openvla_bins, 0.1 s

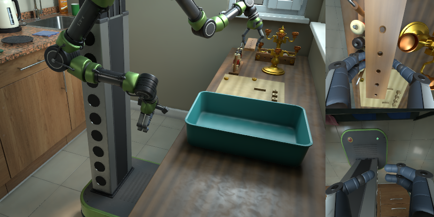R -73 82 1209, -15 86 49, -29 43 -85, 19, tips 0 -19 130, 12 18 131, -12 17 130. L 541 -398 1753, -3 89 46, 94 18 -30, 51, tips 0 33 144, 12 -35 146, -12 -35 146. Base. Camera 1376, 3 -89 -46

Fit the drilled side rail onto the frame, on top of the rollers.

128 128 128 128 128 128 39 128 128 128 128 128 128 128 128 128 126 128 128 128 129 129 74 128 128 128 128 128 128 128 128 128 128 128 128
